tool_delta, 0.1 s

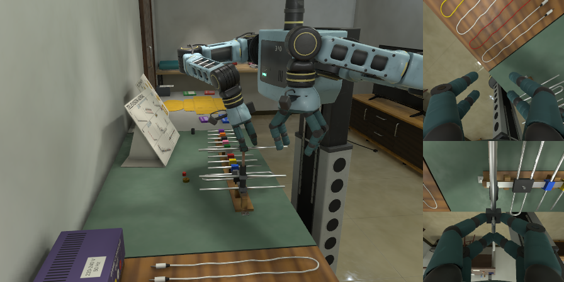R 111 363 1013, 34 94 2, -9 1 100, 17, tips 19 -16 130, 19 17 130, -19 5 127, -19 -5 127. L 189 265 734, 2 100 0, -82 1 57, 50, tips 19 33 131, 19 -33 131, -19 -33 131, -19 33 131. Base. Camera 579, 0 33 94, 100 1 0

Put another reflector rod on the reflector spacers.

R512500536500499500486t500522490i500463477m500477484r500524484 L501500500500500500499t500501500i500500500m500500500r500500500 B500500500
